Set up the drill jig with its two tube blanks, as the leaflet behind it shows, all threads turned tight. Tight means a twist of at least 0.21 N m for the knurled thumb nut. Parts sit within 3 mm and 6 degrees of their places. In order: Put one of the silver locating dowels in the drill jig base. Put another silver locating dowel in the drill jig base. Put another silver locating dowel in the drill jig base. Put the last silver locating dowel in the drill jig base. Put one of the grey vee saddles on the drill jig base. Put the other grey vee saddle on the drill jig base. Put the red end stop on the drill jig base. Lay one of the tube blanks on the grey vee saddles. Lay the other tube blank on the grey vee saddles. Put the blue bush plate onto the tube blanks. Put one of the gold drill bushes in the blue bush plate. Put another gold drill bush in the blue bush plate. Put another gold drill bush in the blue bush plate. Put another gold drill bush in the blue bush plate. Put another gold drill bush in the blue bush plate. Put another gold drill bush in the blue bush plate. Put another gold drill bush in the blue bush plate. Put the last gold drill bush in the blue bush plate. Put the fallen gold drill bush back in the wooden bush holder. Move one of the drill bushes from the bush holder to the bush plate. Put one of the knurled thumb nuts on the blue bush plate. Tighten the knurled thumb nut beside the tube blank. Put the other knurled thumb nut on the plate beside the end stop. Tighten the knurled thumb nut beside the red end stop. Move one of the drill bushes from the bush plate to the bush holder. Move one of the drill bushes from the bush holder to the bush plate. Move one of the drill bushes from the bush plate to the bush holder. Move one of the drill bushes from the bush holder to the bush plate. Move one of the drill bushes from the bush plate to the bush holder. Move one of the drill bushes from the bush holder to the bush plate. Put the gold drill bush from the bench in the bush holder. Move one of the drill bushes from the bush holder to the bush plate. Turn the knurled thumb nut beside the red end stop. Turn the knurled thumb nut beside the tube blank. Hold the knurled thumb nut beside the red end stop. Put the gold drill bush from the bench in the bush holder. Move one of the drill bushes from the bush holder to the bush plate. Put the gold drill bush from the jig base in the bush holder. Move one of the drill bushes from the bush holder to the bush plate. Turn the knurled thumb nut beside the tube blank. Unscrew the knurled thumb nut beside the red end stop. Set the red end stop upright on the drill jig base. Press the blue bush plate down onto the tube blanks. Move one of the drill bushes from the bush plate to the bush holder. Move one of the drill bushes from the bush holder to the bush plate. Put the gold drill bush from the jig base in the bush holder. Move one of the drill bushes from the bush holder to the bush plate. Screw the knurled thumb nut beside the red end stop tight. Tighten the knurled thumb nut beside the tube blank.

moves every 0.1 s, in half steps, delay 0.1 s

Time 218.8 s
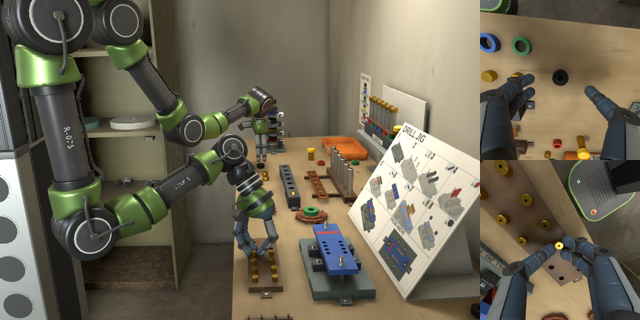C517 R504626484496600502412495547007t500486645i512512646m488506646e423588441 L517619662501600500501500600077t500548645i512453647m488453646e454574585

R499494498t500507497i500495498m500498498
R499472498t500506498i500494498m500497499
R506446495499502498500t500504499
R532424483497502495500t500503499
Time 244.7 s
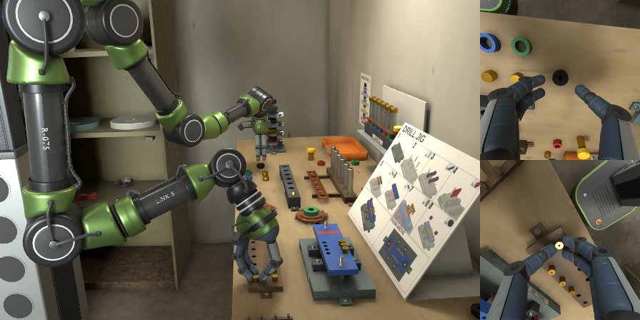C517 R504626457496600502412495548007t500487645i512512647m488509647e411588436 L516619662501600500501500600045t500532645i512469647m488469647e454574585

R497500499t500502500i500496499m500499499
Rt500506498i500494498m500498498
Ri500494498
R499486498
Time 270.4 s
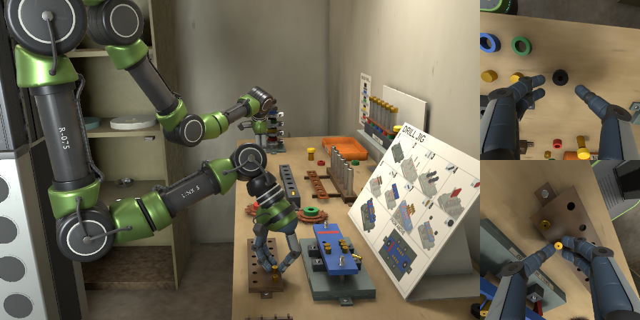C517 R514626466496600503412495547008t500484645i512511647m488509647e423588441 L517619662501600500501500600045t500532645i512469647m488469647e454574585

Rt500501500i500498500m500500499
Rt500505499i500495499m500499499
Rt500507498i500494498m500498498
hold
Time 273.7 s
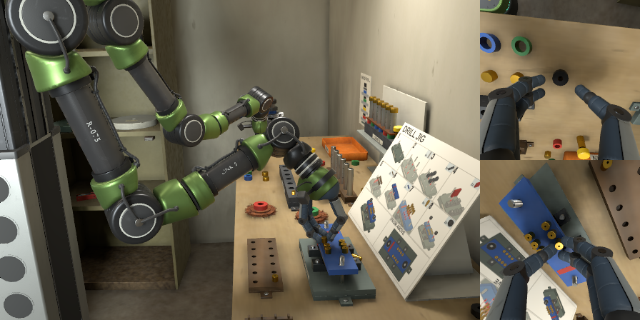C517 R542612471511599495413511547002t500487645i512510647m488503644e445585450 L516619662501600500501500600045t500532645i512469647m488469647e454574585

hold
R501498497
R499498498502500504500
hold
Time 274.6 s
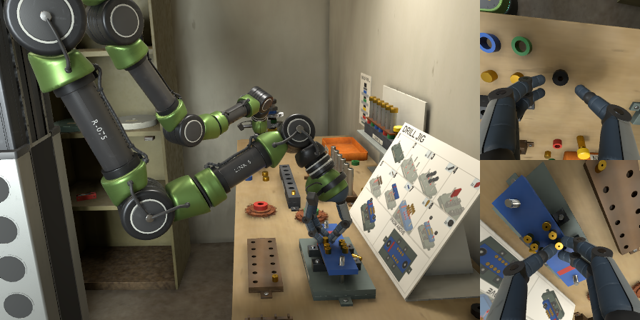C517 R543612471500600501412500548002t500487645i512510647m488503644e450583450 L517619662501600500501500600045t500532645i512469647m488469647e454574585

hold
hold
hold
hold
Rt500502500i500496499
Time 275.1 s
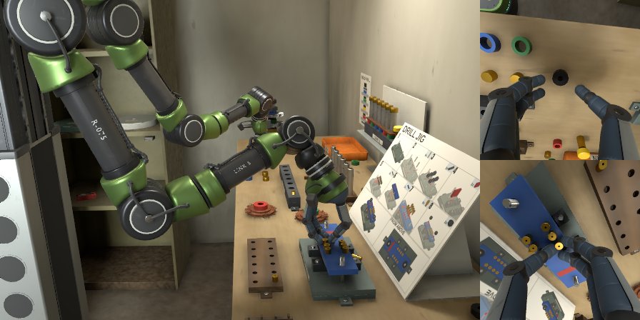C517 R543613471500600501412500548002t500487645i512510647m488503644e449583450 L517619662501600500501500600045t500532645i512469647m488469647e454574585

Rt500501500i500499500
Rt500499500i500501500m500502500
Rt500497499i500503499m500503500
Rt500496499i500504499m500505500
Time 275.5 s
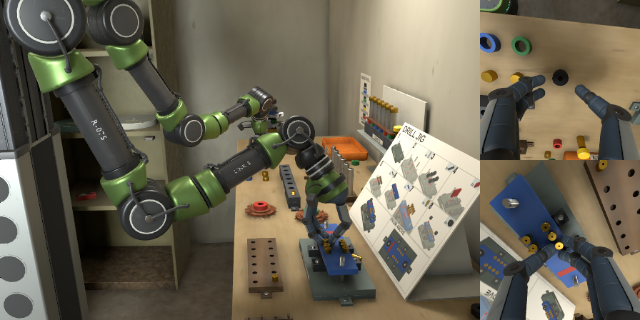C517 R543613471500600501412500548004t500486645i512511647m488503644e449583450 L517619662501600500501500600045t500532645i512469647m488469647e454574585

Rt500494500i500506500m500510501
R498498496t500497501m500510502
Ri500503500m500508502
Rm500505501
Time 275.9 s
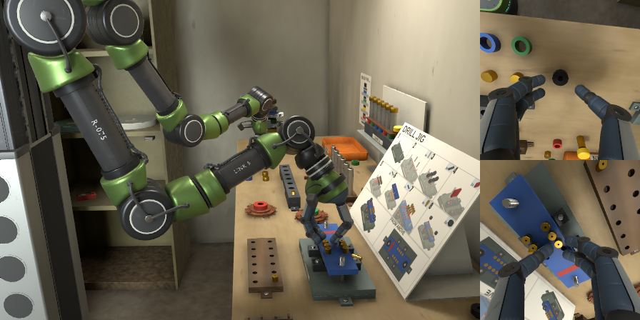C517 R543613471500600501412500548016t500481645i512517647m488512645e449583450 L517619662501600500501500600045t500532645i512469647m488469647e454574585

hold
R496488497m500502500
R496468497
R479456488
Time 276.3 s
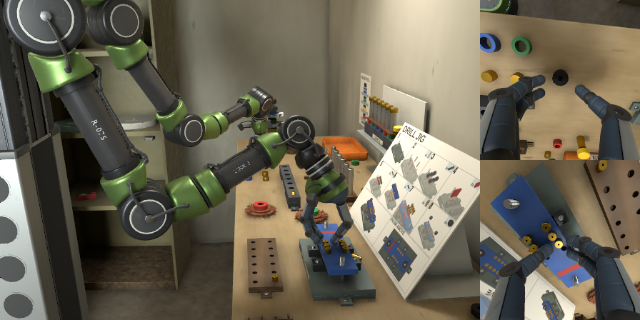C517 R543613471500600501412500548019t500481645i512518647m488517646e449583450 L517619662501600500501500600045t500532645i512469647m488469647e454574585

R448456474501500502500
R413474457502500504500
R387498443
R378526438503500505500
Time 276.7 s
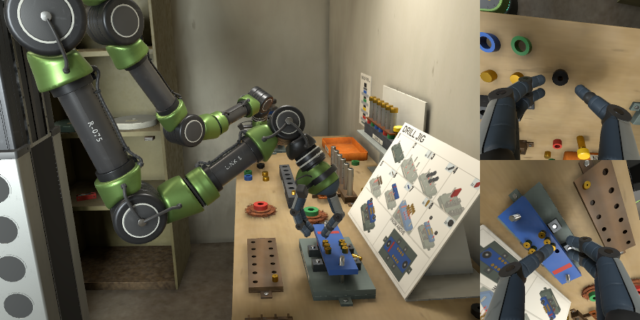C517 R535607467500600502412499548019t500481645i512518647m488518646e446584449 L517619662501600500501500600045t500532645i512469647m488469647e454574585

R381552441501500506500
R402572451
R431582466500500504500
R458580478
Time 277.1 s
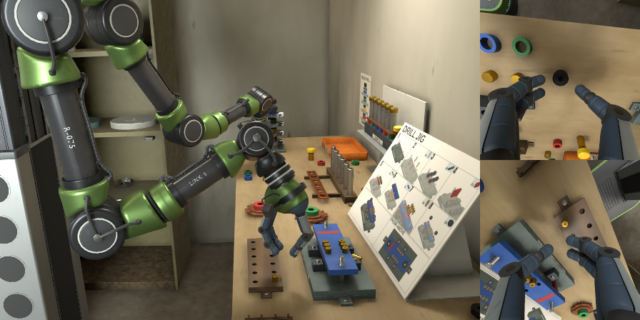C517 R519613459497600502412497548019t500481645i512518647m488518646e429588442 L516619661501600500501500600045t500532645i512469647m488469647e454574585

R479568488501500502500
R490550494
hold
hold
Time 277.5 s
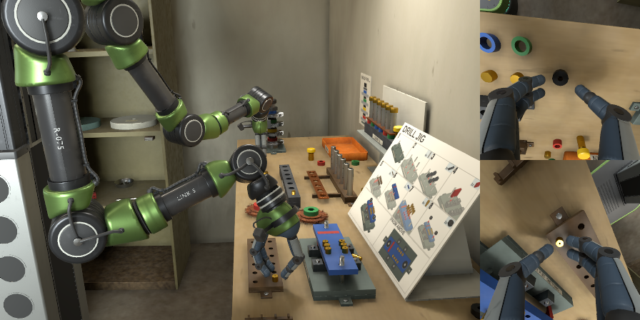C517 R514625457496600502412495548019t500481645i512518647m488518646e421588440 L517619662501600500501500600045t500532645i512469647m488469647e454574585

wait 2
R499500498
hold
Rt500505500i500495500m500496500
hold
Rt500505500i500495500m500496500
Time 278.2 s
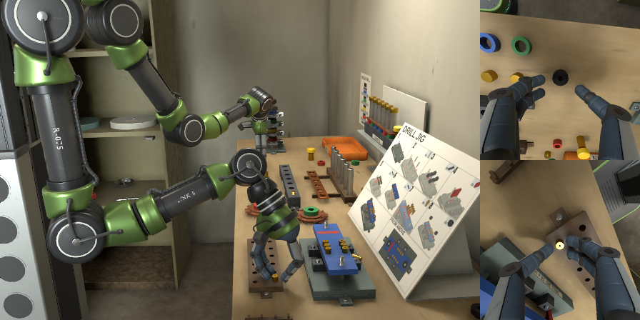C517 R514626457496600503412495548018t500482645i512517647m488517646e420588440 L517619662501600500501500600045t500532645i512469647m488469647e454574585

Rt500501500i500495500m500495500
Rt500499500i500495500
Ri500495500m500495500
Ri500500499m500495500
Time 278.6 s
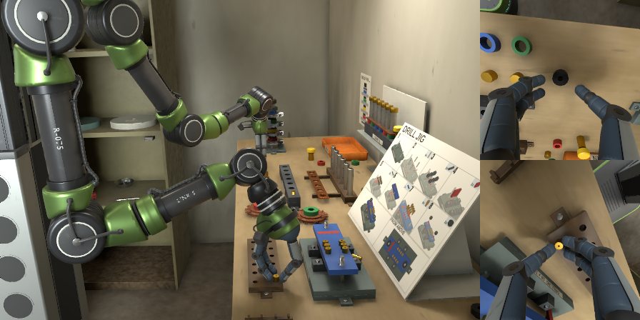C517 R514626457496600503412495548009t500485646i512511647m488511646e420588440 L517619662501600500501500600045t500532645i512469647m488469647e454574585

Ri500501500m500495500
Rt500501500m500495500
Rt500504498i500496499m500499499
Rt500508497i500493498m500498498
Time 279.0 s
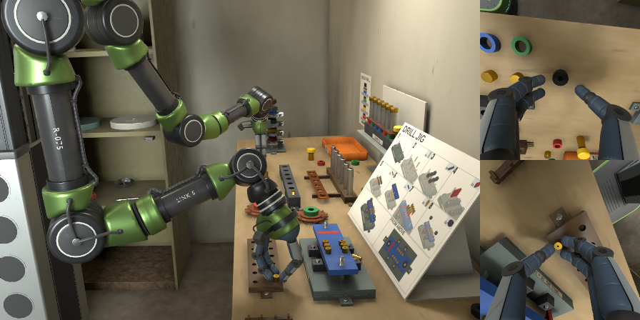C517 R514626457496600503412495548007t500484646i512511647m488506647e420588440 L516619662501600500501500600045t500532645i512469647m488469647e454574585

Ri500493498m500498498
R497486499
R497464499
R510436506498500496500t500505498
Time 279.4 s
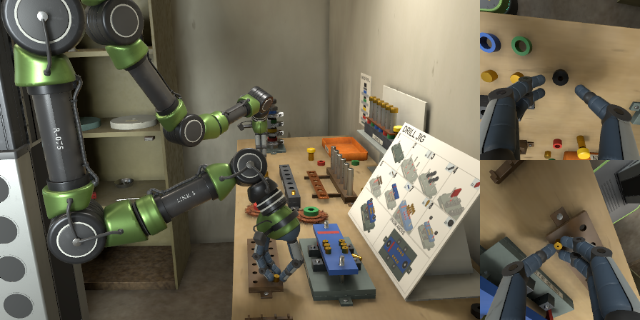C517 R514626457496600503412495548003t500486645i512509647m488504645e420588440 L517619662501600500501500600045t500532645i512469647m488469647e454574585

R529414519497500493500t500501500i500495498m500502501
R555408536495500489500
R578416552494500487500
R593434562494500487500
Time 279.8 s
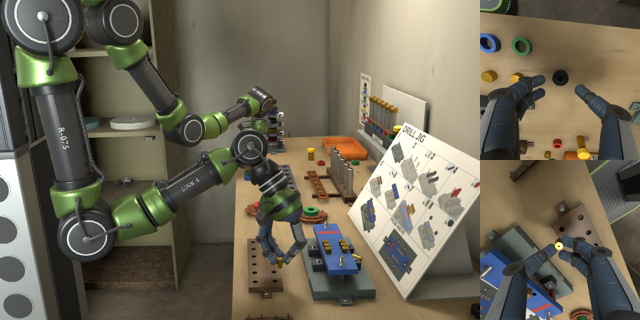C517 R518615459499600501412499548004t500486645i512510647m488505645e426588442 L516619662501600500501500600045t500532645i512469647m488469647e454574585

R602454567494500487500
R597474565494500487500
R586492557495500489500
R565508544496500491500
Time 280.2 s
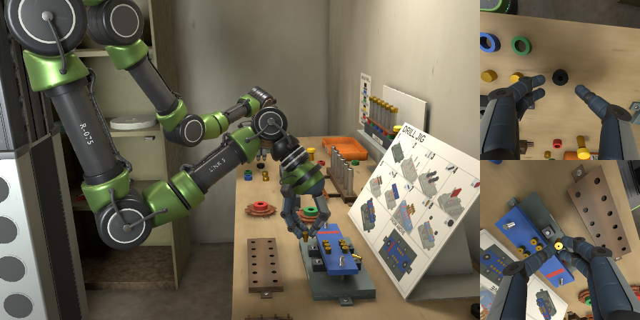C517 R533606469505600497412506548004t500486645i512510647m488505645e441586448 L517619662501600500501500600045t500532645i512469647m488469647e454574585

R542522529497500493500
R522524514
R509518505
hold
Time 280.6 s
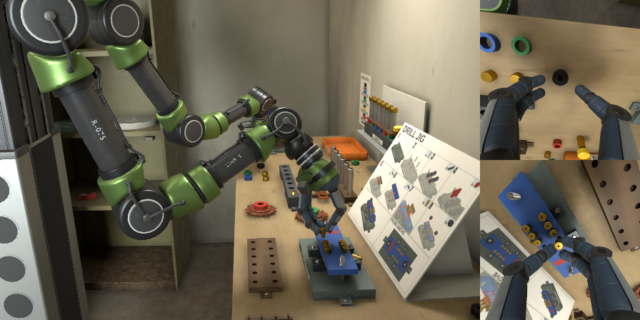C517 R542609475509599495413510547004t500486645i512510647m488505645e447584452 L517619662501600500501500600045t500532645i512469647m488469647e454574585

hold
hold
hold
R496500500498500492500
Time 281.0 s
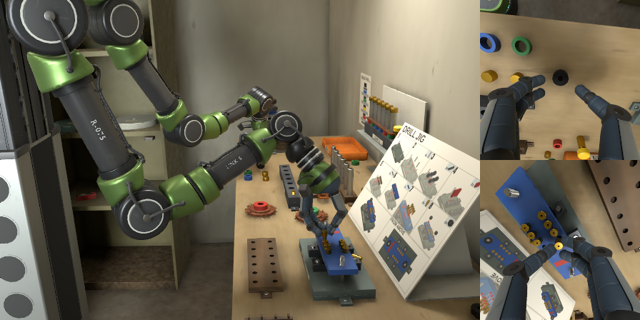C517 R543610475510599495413511547004t500486645i512510647m488505645e447584452 L516619662501600500501500600045t500532645i512469647m488469647e454574585

R493502499497500488500
R493506499495500489500
R495510498497500493500
R496510500
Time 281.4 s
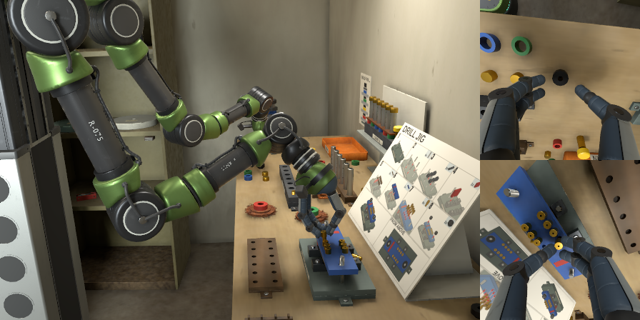C517 R542610475514599493413516547004t500486645i512510647m488505645e445584451 L516619662501600500501500600045t500532645i512469647m488469647e454574585

R496508500500500500500
R499504498506500508500
R503502496510500517500
R506500495513500523500
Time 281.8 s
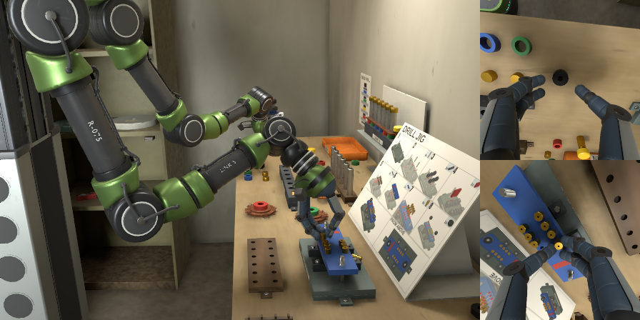C517 R542612475513599494413515547004t500486645i512510647m488505645e444585451 L517619662501600500501500600045t500532645i512469647m488469647e454574585

R506500493513500523500
hold
R500500496504500509500
hold
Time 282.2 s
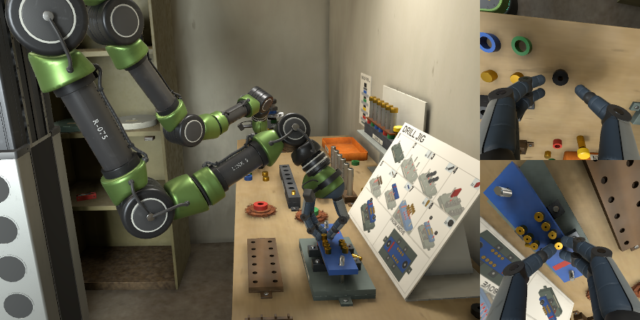C517 R543612475503600500412502548004t500486645i512510647m488505645e449583452 L517619662501600500501500600045t500532645i512469647m488469647e454574585

hold
hold
R499498498
hold
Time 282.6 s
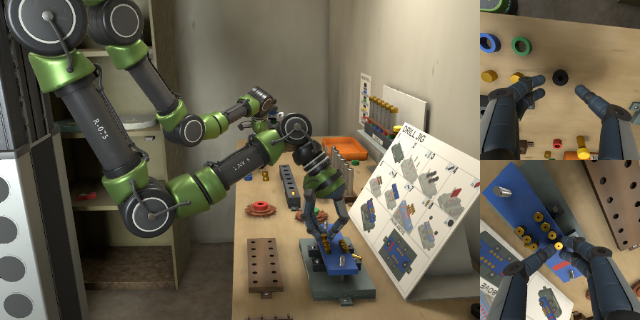C517 R543612475501600500412501548004t500486645i512510647m488505645e450583452 L516619662501600500501500600045t500532645i512469647m488469647e454574585

R499502498
R499506498
hold
hold
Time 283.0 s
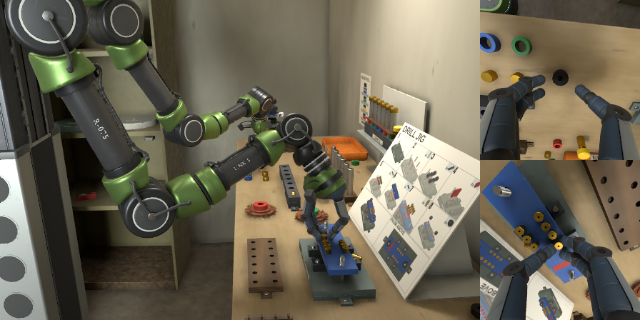C517 R543613475501600500412501548004t500486645i512510647m488505645e450583452 L517619662501600500501500600045t500532645i512469647m488469647e454574585

hold
hold
Rt500501500i500496498
Ri500499499
Rt500499500i500501500m500501500
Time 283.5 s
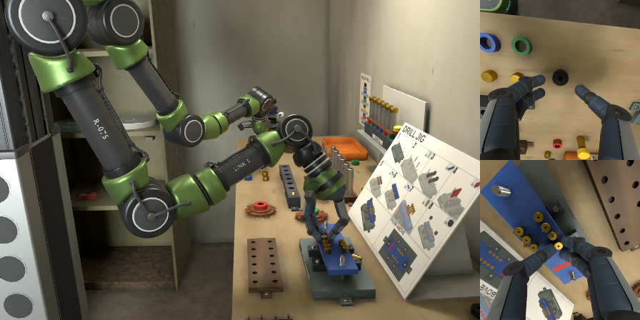C517 R543613475501600500412501548004t500486645i512510647m488505645e450583452 L517619662501600500501500600045t500532645i512469647m488469647e454574585

Rt500498500i500502500m500503500
Rt500497500i500503500m500504500
Rt500496500i500504500m500505500
Ri500507500m500509501
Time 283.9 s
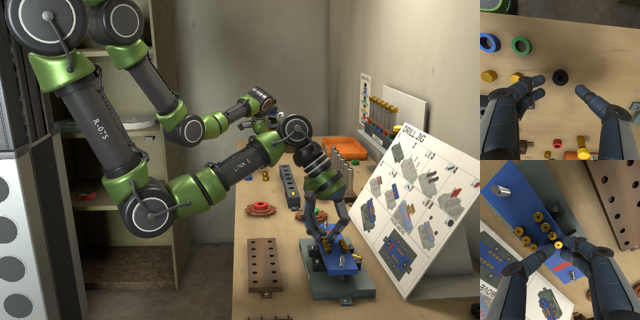C517 R543613475501600500412501548009t500484645i512512647m488508645e450583452 L517619662501600500501500600045t500532645i512469647m488469647e454574585

Ri500505500m500508501
Rm500506501
hold
Rm500502500
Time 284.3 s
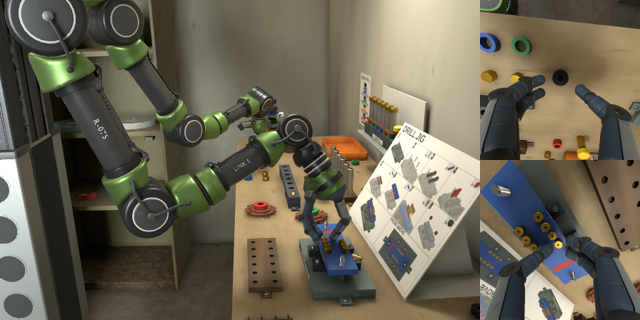C517 R543613475501600500412501548019t500481645i512518647m488516646e450583452 L517619662501600500501500600045t500532645i512469647m488469647e454574585

hold
R496496497
R496484497
R496472497
R499472498
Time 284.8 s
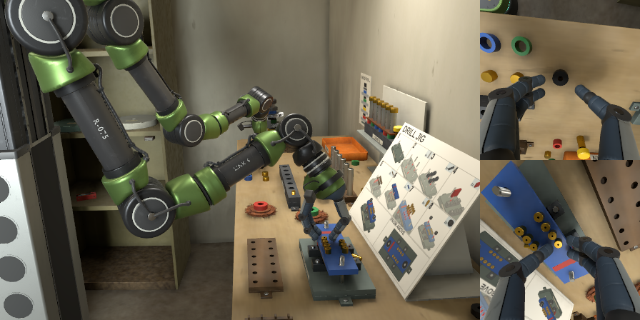C517 R543612475501600500412501548020t500481645i512518647m488518646e450583452 L517619662501600500501500600045t500532645i512469647m488469647e454574585

R499480498
hold
hold
hold
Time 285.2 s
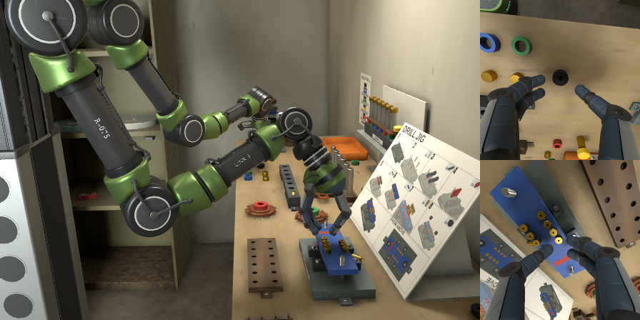C517 R543609475501600500412501548020t500481645i512518647m488518646e451582452 L517619662501600500501500600045t500532645i512469647m488469647e454574585

R501492506505512506500t500496500i500504500m500504500
R502486514509526514500t500488500i500512500m500513500
R507482523513538518500t500480500i500520500m500520500
R508480527515542522500t500475500i500525500m500525500
R508482523514538520500t500474500i500527499m500527500
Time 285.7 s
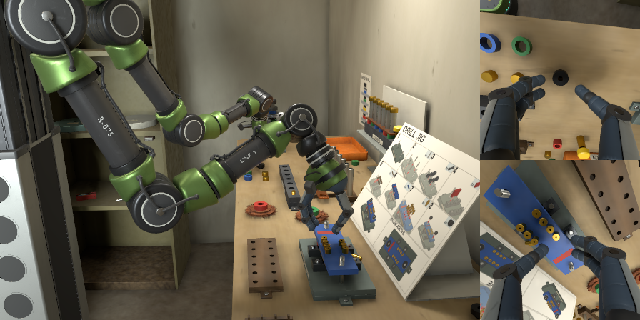C517 R543608477497600504417495556042t500470646i512529647m488529647e455581454 L516619662501600500501500600045t500532645i512469647m488469647e454574585

R506484517512530516500t500473500i500528499m500528500
R502488510507520510500t500473499i500527499m500527499
Rt500480499i500515500m500515500
Ri500511499m500511499
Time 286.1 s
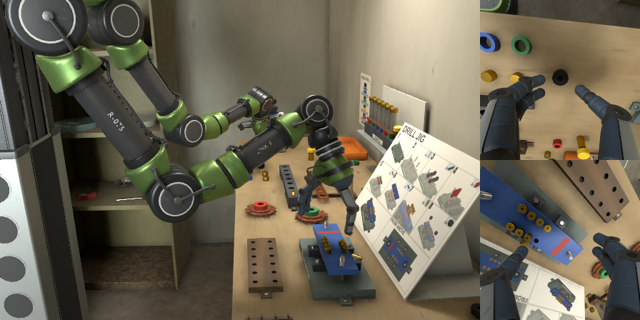C517 R544606480489599511429485568101t500440646i512558647m488559647e462577456 L517619662501600500501500600045t500532645i512469647m488469647e454574585

hold
hold
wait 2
R496502497
R496510497
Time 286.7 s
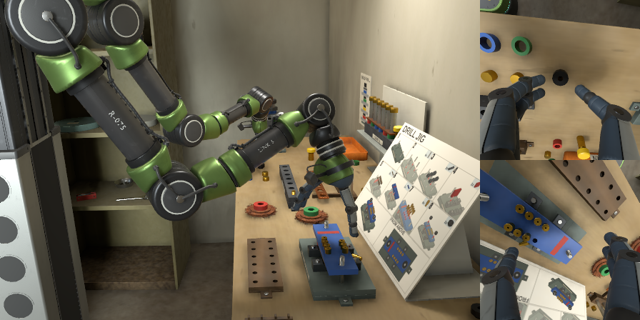C517 R544605481488599512431483570126t500425645i512574646m488574646e463577457 L517619662501600500501500600045t500532645i512469647m488469647e454574585

R496520497
R499528498
R499534498
R499534498502500499500
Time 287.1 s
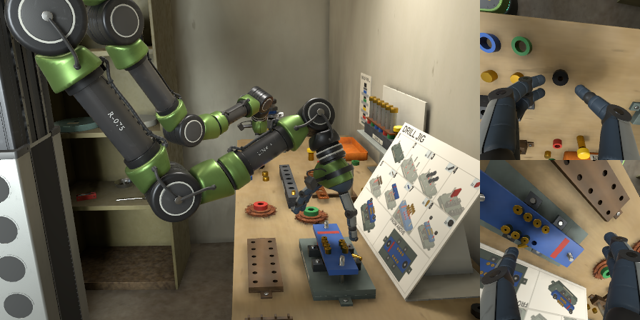C517 R544608481488599512431483570126t500425645i512574646m488574646e462577456 L517619662501600500501500600045t500532645i512469647m488469647e454574585

R496536497
R496534497
R496534497
R499528498
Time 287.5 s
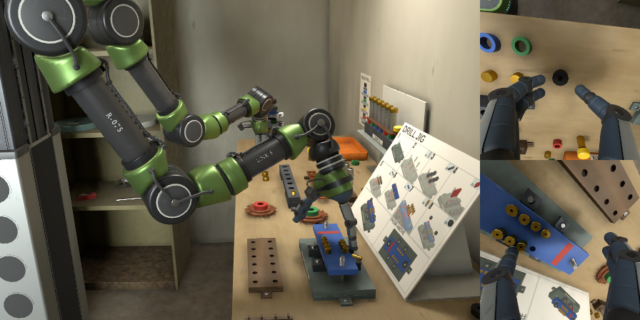C517 R544613481488598513431483570126t500425645i512574646m488574646e461578456 L517619662501600500501500600045t500532645i512469647m488469647e454574585

R499520498
R499514498
R497512499
R497512499
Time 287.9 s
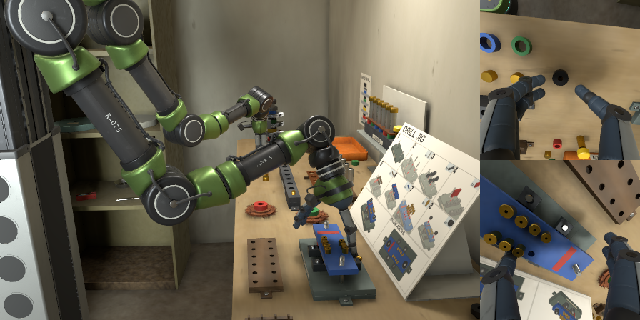C517 R544617481488599513431483570126t500425645i512574646m488574646e460578455 L516619662501600500501500600045t500532645i512469647m488469647e454574585

R497516499
R498518496
R499520498t500501501
R502520499
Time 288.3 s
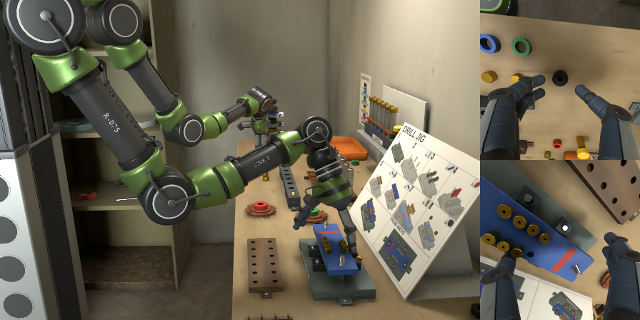C517 R544618481490599511431485571126t500424645i512574646m488574646e460578455 L516619662501600500501500600045t500532645i512469647m488469647e454574585

R504518505
R508518507505498506500t500502501
R509516509t500503501
R510516511t500505502
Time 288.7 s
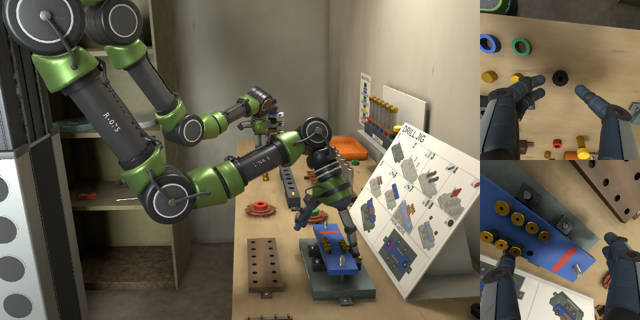C517 R545618482491599510431487572126t500421644i512574646m488574646e460578456 L516619662501600500501500600045t500532645i512469647m488469647e454574585

R508514512
R510504511t500503501
R506500513
R506496513t500499500
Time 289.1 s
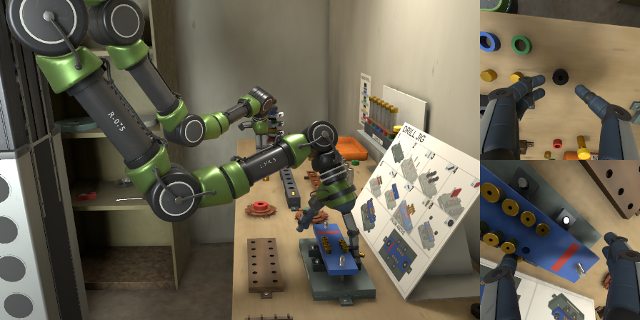C517 R547621484489599512431484571126t500426646i512574646m488574646e462577457 L517619662500600500501500600045t500532645i512469647m488469647e454574585

R505494511
R505484506
R504472503
R502462499
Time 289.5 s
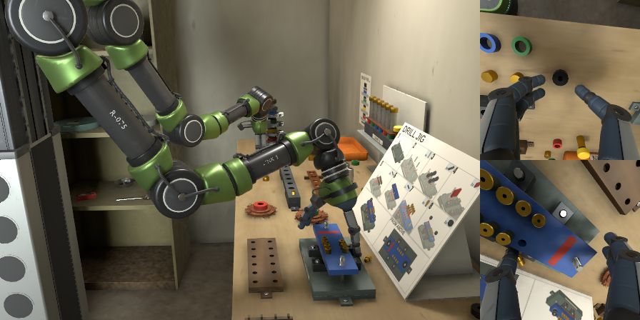C517 R548619485488599512431483570126t500425646i512574646m488574646e464576458 L516619662501600500501500600045t500532645i512469647m488469647e454574585

R499456498
R499454498
R499454498
R499454498
